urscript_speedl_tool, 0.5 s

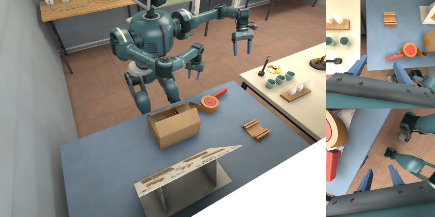R 185 790 990, -1 100 -1, -95 -1 32, 45. L 458 612 990, 11 87 -48, -98 1 -21, 75. Base. Camera 891, -2 74 67, 100 2 0

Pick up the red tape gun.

speedl(in_tool([0.000, 0.000, 0.000, 0.00, 0.00, 0.00]), a=5) # right
rq_move(151) # right
speedl(in_tool([0.000, 0.000, 0.000, 0.00, 0.00, 0.00]), a=5) # left
rq_move(81) # left
set_base([0.021, 0.074, -0.185])
